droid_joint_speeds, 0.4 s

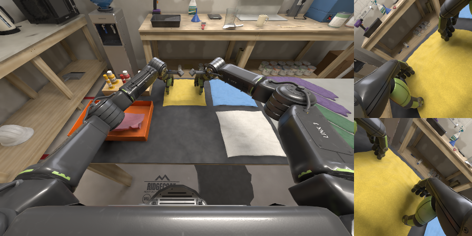R joints 82 22 -89 56 -112 50 -150, 695 -133 25, 1 3 -100, 98 19 1, 67, tips 15 6 124, 21 87 126, 4 87 125, -13 88 122, -27 90 109. L joints 70 6 -56 48 40 -62 24, 698 45 25, 2 -1 -100, -98 22 -2, 66, tips 15 -6 124, 21 -87 126, 4 -88 126, -12 -88 122, -28 -89 109. Torso joints 353. Base. Head 0 52. Camera 100 -1 494, 61 0 -79, 0 -100 0

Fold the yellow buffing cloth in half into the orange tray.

[-0.03, -0.02, 0.00, -0.05, 0.00, -0.04, -0.02, 0.31, 0.000, 0.000, 0.000, 0.000, 0.000, 0.000, 0.000, 0.000, 0.000, 0.000, 0.000, 0.000, 0.000, 0.000, 0.000, -0.03, -0.01, -0.01, -0.03, -0.02, 0.04, 0.00, 0.31, 0.000, 0.000, 0.000, 0.000, 0.000, 0.000, 0.000, 0.000, 0.000, 0.000, 0.000, 0.000, 0.000, 0.000, 0.000, 0.000, 0.000, 0.000, 0.000, 0.00, 0.00]
